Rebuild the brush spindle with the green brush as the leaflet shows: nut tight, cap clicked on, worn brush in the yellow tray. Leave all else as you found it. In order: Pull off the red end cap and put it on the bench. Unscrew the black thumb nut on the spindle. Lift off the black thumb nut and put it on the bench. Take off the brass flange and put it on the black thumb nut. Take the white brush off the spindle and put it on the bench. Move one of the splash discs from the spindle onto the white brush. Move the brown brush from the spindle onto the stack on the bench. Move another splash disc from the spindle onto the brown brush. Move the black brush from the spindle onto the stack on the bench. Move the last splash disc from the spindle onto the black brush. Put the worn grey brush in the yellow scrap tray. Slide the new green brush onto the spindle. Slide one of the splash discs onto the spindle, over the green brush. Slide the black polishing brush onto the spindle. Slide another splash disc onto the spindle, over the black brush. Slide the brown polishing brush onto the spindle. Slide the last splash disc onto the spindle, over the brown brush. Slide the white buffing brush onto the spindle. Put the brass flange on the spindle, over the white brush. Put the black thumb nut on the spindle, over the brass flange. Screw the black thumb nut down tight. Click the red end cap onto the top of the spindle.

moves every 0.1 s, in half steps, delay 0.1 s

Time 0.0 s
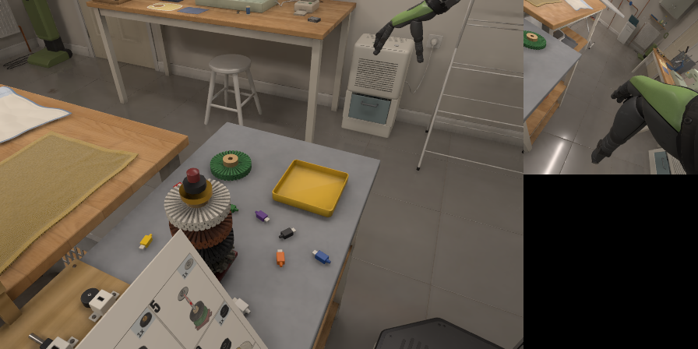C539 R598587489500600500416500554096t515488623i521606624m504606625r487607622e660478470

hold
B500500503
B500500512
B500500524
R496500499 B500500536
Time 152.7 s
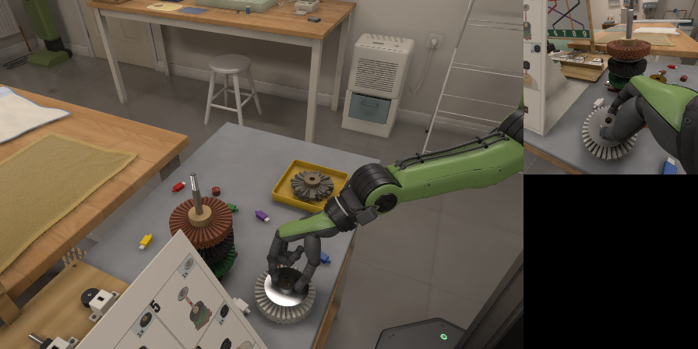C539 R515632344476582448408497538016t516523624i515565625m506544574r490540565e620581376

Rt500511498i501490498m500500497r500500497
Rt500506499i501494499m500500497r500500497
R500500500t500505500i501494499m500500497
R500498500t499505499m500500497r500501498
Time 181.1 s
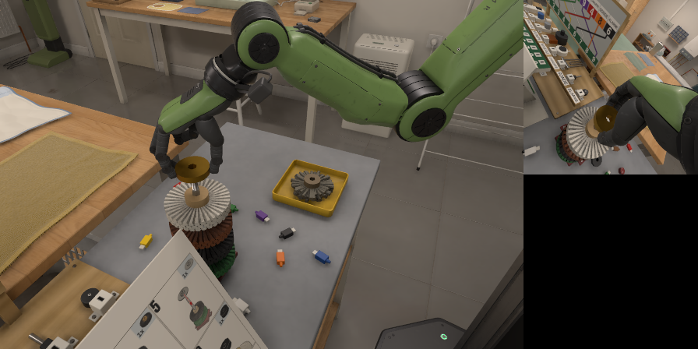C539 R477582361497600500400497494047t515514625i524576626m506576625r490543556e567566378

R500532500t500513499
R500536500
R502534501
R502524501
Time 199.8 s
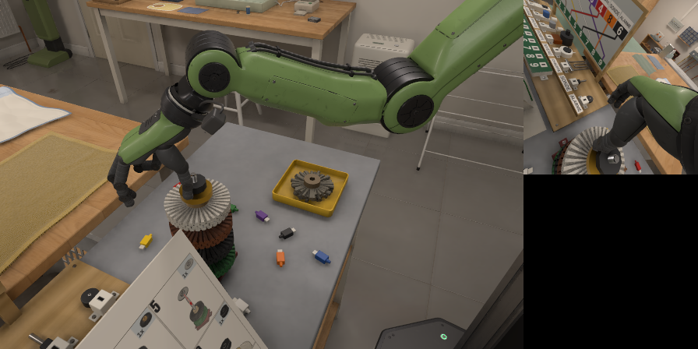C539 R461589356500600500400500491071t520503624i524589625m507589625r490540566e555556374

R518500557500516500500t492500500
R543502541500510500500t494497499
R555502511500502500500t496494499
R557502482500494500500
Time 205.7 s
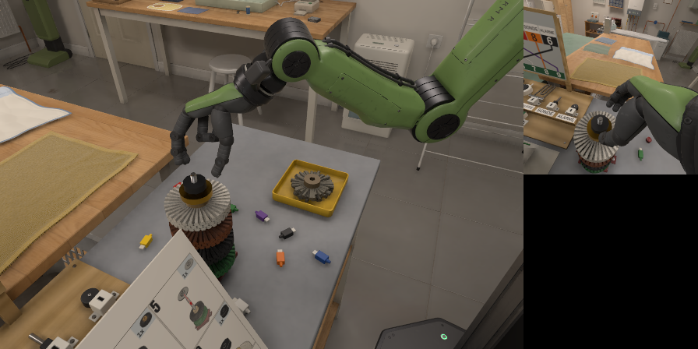C539 R480581365477591464413497549049t514514624i524579625m507578626r490540563e577572386

R516516567508512494500
R509538584514512490500
R493556593519510488500
R483568596522504485500
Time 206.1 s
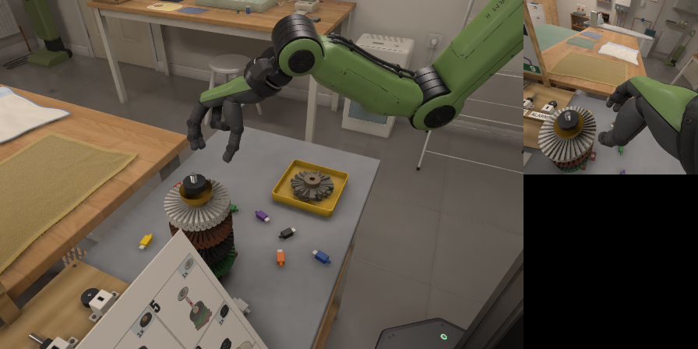C539 R483586381478594473418497557049t515515624i524579625m506578625r490540566e580572396

R477576596523500483500
R475578595525496483500
R477580589522490485500
R481582578521488488500
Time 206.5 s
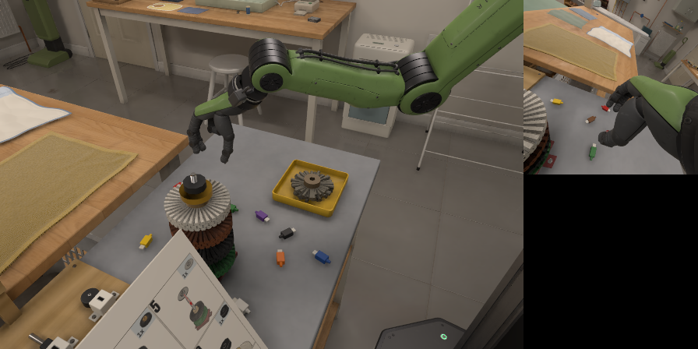C539 R478603401490599490417498555049t515515624i524579625m506578625r490540566e577568404

R485584560515486493500
R488586545512486496500
R494582530508486496500
R496576518505488498500
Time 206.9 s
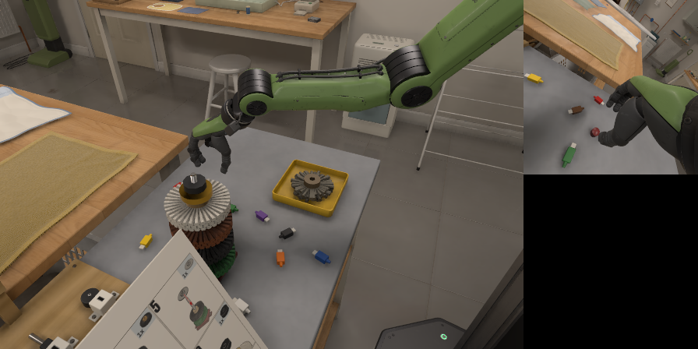C539 R476622413497600499412498547049t515515624i524579625m506578625r490540566e573566405

R497562508502490501500
R499544502501494503500
R502524501500496500500
hold
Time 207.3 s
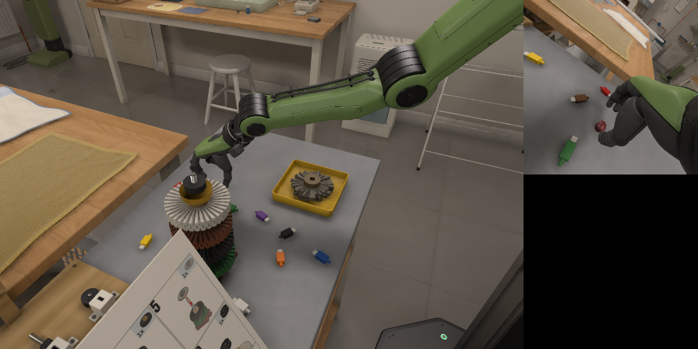C539 R475634415498600501409498541049t515515624i524579625m506578625r490540566e570565402

hold
hold
R500504500t500505500i500495500m500495500
R500508500499498502500
R501510498t500505500i500495500
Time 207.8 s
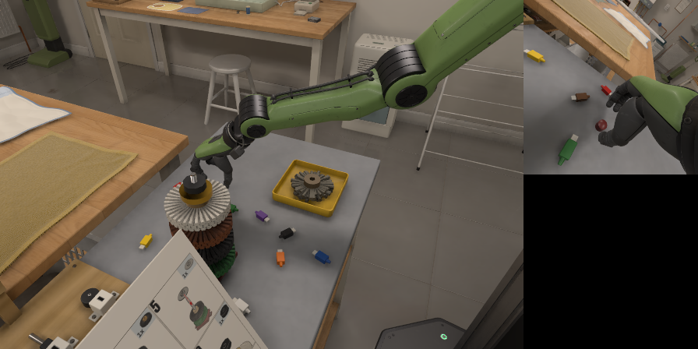C539 R475634415498600501409498541047t515515624i524578625m506577625r490540566e569564402

R503514499500498500500t500504500i500495500m500496500
R503514499t500504500i500495500m500496500
R503514499500498500500i500495500m500496500
R503512499t500504500i500494500m500496500
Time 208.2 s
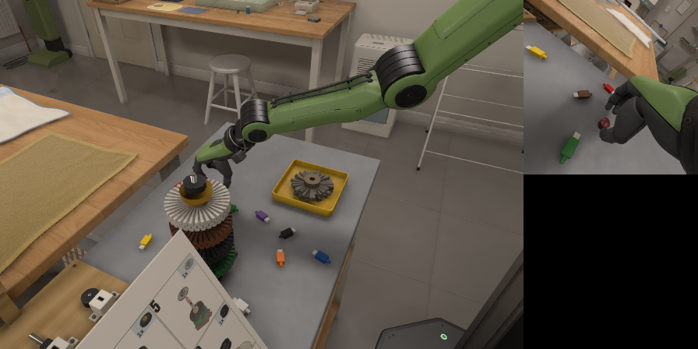C539 R476637414497600501408497539035t515521624i524571625m506571625r490540566e569564401

R501512498500498500500t500504500i500495500m500496500
R500510500t500504500i500494500m500496500
R500508500t500504500i500494500m500496500
Rt500504500i500494500m500496500
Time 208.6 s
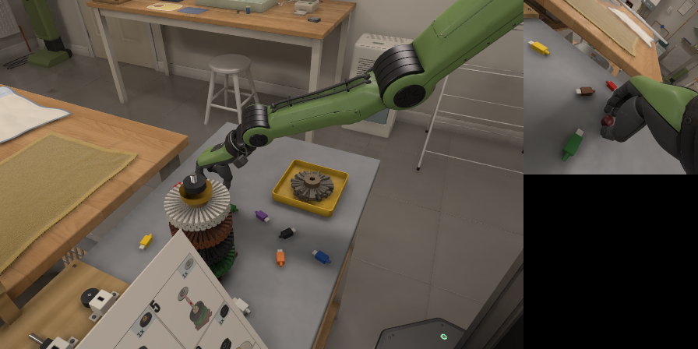C539 R476640414497600501408497538024t515526624i524564626m506566625r490540566e568564400

R501502498t500504500i500494500m500496500
Rt500504500i500494500m500496500
R500500500t500504500i500494500m500496500
Rt500499500i499499499m500496500
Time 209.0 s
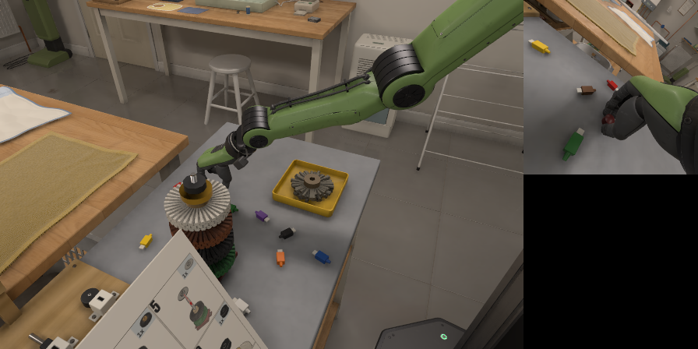C539 R476640414497600501408497538015t515529624i524558626m506562625r490540566e568564400

Rm500495500
Rt500505499i499496499m500500499
Rt501510498i499493499m500500499r500500499
Rt501513497m500499499r500500497
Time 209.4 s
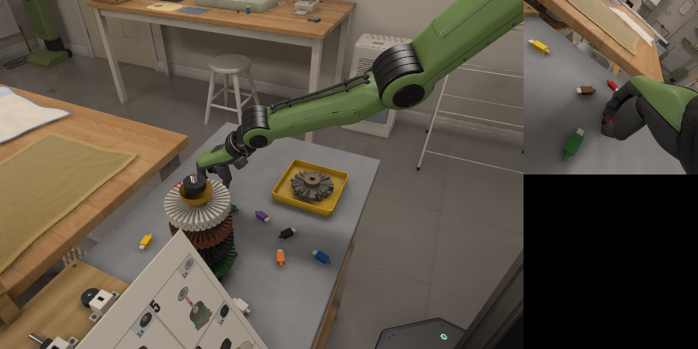C539 R476640414497600501408497538014t515528625i524557626m506558625r490540566e567564400

R500498500t501510498i499493498m500497499
R500494500r500500497
R500486500m500496498r500500497
R500472500500502500500t502510497
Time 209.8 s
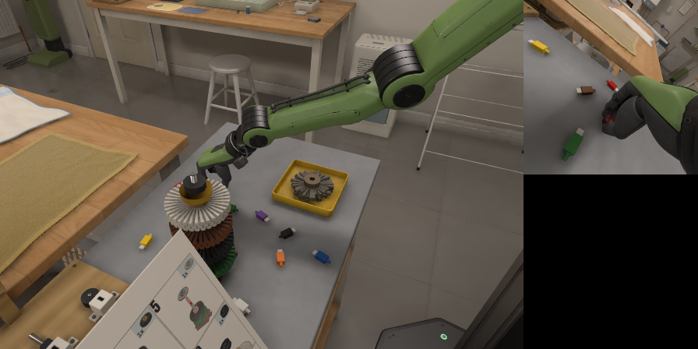C539 R476640414497600501408497538012t514531625i525555626m506560625r490540563e568564401

R500448500500506500500r500500497
R501422498500510500500
R500402494500512500500t503511497i498493497r500501497
R502392488500510500500t503512497i498492497m500495498
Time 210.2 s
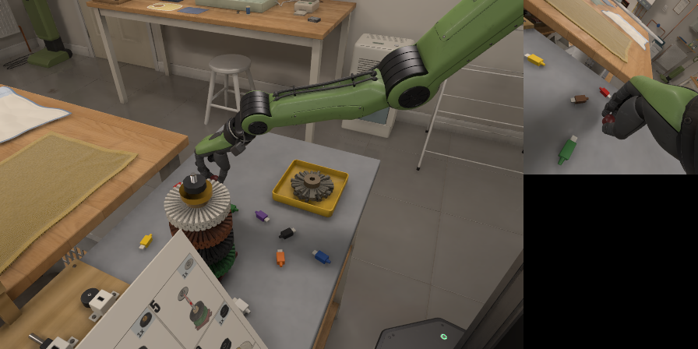C539 R476629414497600501409497542011t514531624i525555626m506559625r490541559e572565404

R501388479501508498500r500501498
R499388466r500501499
R498390451500498500500r500501499
R499398436500490500500
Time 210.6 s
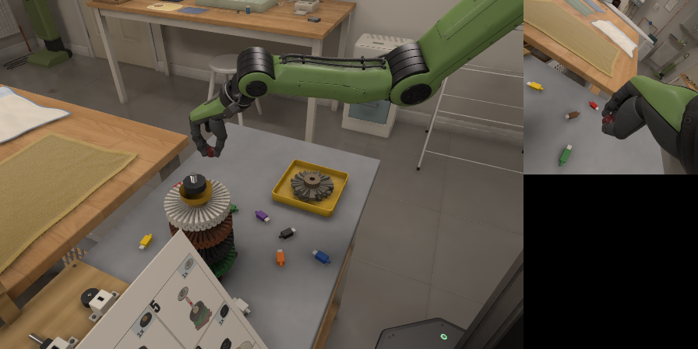C539 R476606410497600501412497547011t515531624i525555626m506559625r490542557e573565406

R499408419500480500500
R500416404500474500500
R500424398499470497500
R501430396499468497500
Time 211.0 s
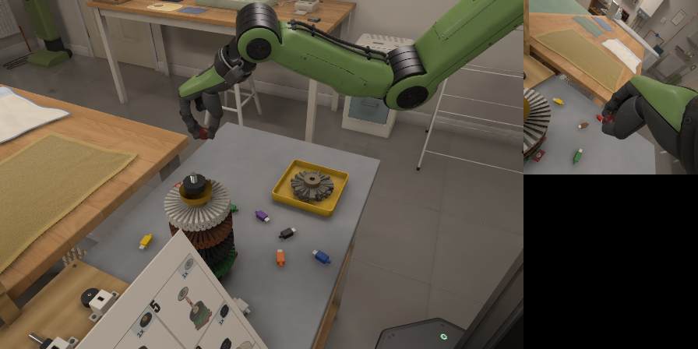C539 R476586394496600501407496536011t515531624i525555626m506559625r490543556e569565400

R499444400500466500500
R499458406500468500500
R501480413500470500500
R501498420500472500500
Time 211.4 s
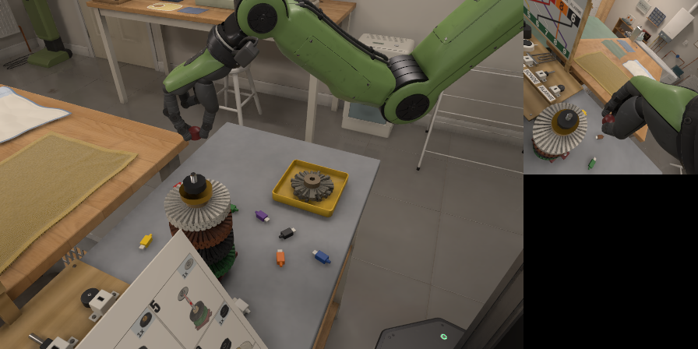C539 R477574374497600500401497513011t515531624i525555626m506559625r490543556e564564387

R502516439500478500500
R500524460500486500500
R501528479
R501524492498498499500
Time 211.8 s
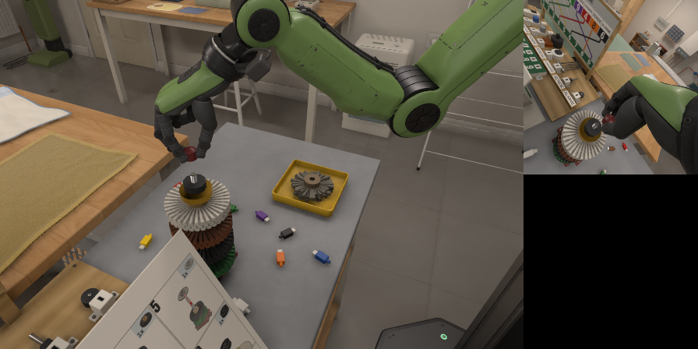C539 R477576361497600500400497496011t515531624i525555626m506559625r490543556e565565378

R501514498
Rt503513496r500501500
hold
hold
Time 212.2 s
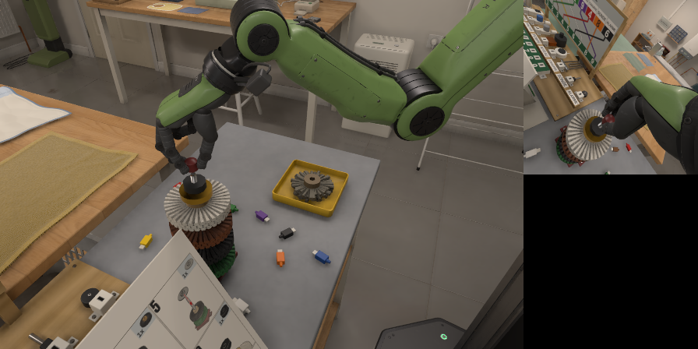C539 R477579360497600499400497495011t515531624i525555626m506559625r490543556e565565378

R501504498
R501508498
R501510498500498500500
R501508498
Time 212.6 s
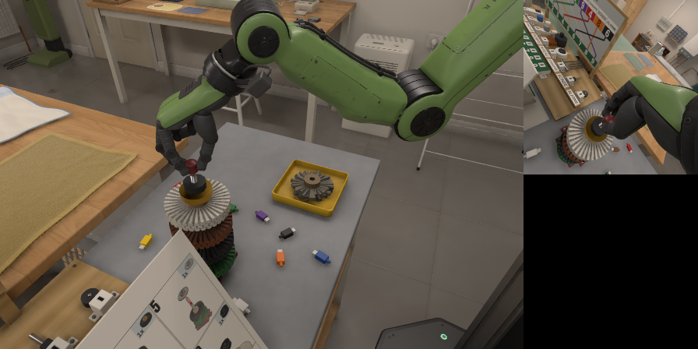C539 R477579360497600499400497495011t515531624i525555626m506559625r490543556e566565378

R501510498
R500510500
R500506500
hold
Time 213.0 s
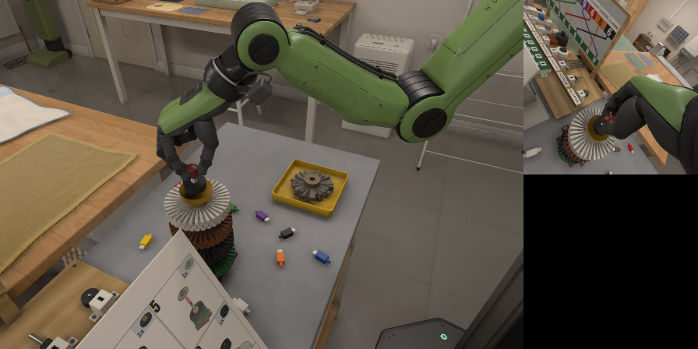C539 R477582360497600499400497494011t515531624i525555626m506559625r490543556e566566378

hold
R500504500t504519494i496488496m499492497r500499500
R500508500t505528489i495484493m499488494
R500510500
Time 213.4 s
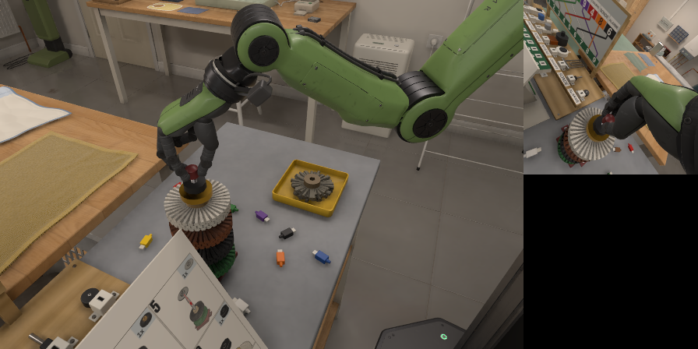C539 R477582360497600499400497494010t515532624i525555626m506558625r490543556e567566378

R500510500t505529489i496483493
R501510498r500501500
R501512498
R500516500
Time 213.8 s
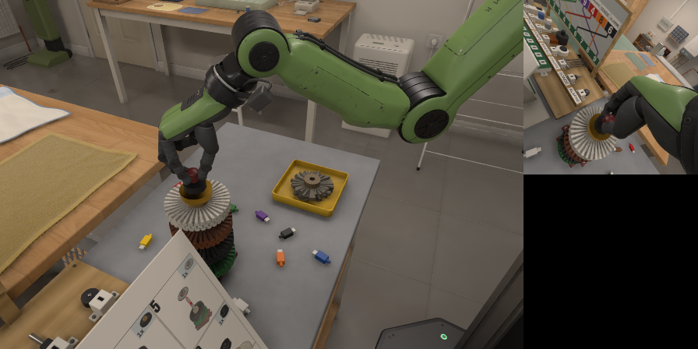C539 R477584360497600499400497494008t515532624i526553626m506558624r490543556e567567378

R500520500
hold
R498518499
hold
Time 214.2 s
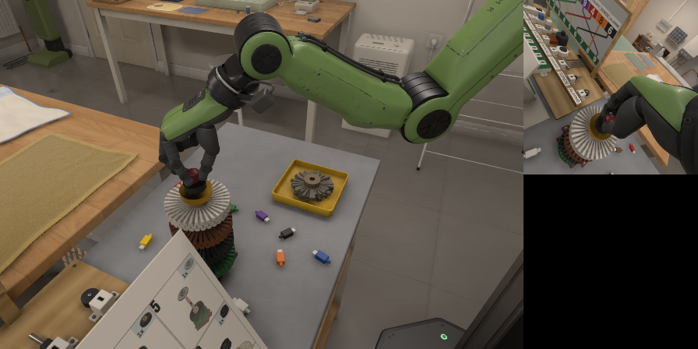C539 R477584360496600499400496494008t515533624i527552625m506558624r490543556e568567378

hold
R498510499
R498502499
R498498499
R498492499
hold
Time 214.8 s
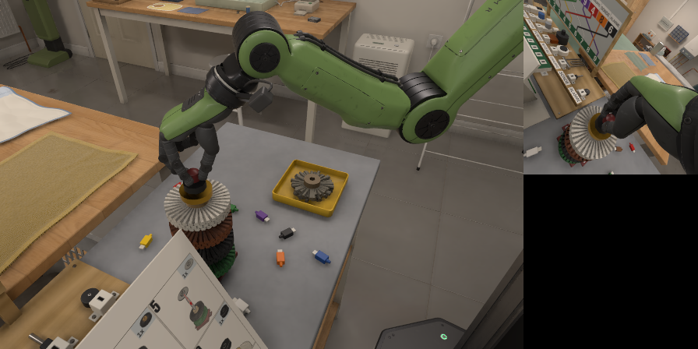C539 R477584360497600499400497494008t515533624i527552625m506559624r490543556e567567378

hold
R498496499t504522492i494489495m500490496
R498498499502498501500t501508498i498497499m500497499
Rt500499500i501500500m500501500
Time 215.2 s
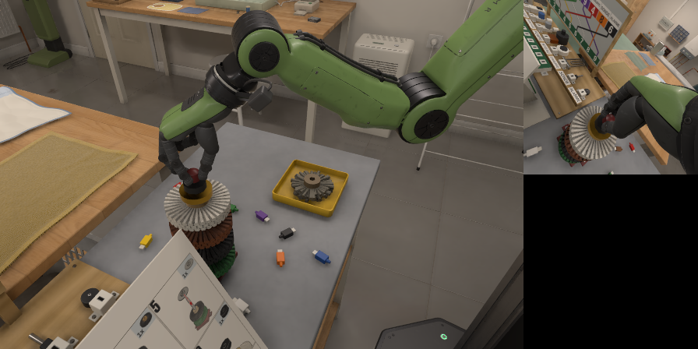C539 R477584360497600499400497494009t515532624i526553626m506559625r490543556e567567378

Rt500498500i501501500m500502500
R498492499t500498500i501503500m500504500
R501484498t500497500i500504500m500505500
R501470498t500491499i499517499m500512500r500498504
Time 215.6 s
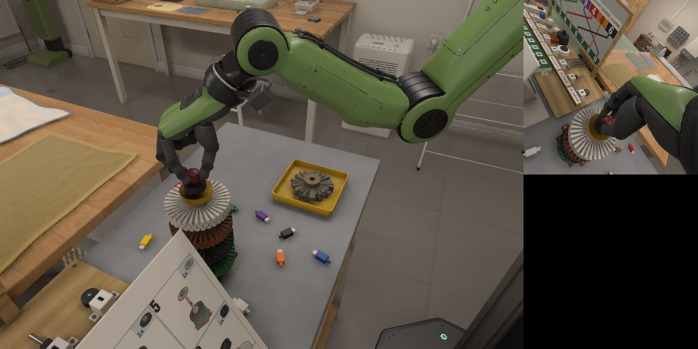C539 R477582360497600500400497494017t515528625i527556626m506563625r490543556e567566378

R504460501500502500500t500482499i499522500m500519501r500497506
R508450513498506506500t500478500i499526500m500523501r500497507
R518448528497512509500t500484500i498520500m500518500r500499505
R536458553495520520500m500509500r500500504
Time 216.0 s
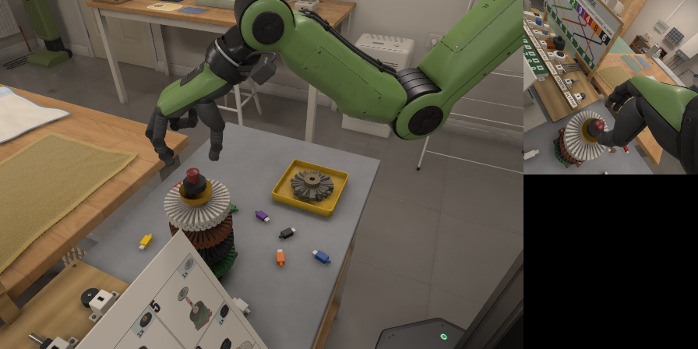C539 R479572362493600499400493498064t515507625i526584626m506587626r490540563e566565380

R552470574494526528500i498505500
R559480580495524532500i499502500
R554484576496520530500
R539490556498514523500
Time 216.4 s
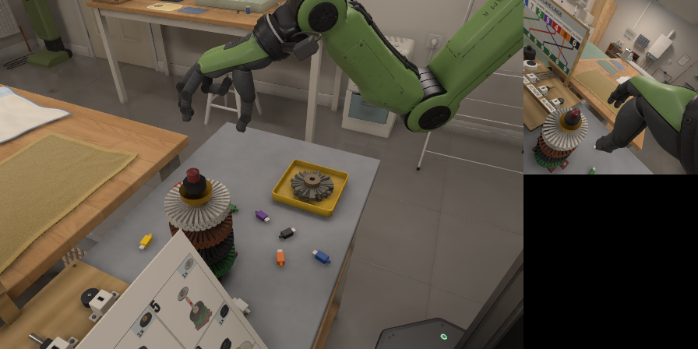C539 R488567376474596498404474514070t515504624i524589626m506590626r490540566e576571392

R525494537499508515500
R511498517
R502500505
R500500500500500500500
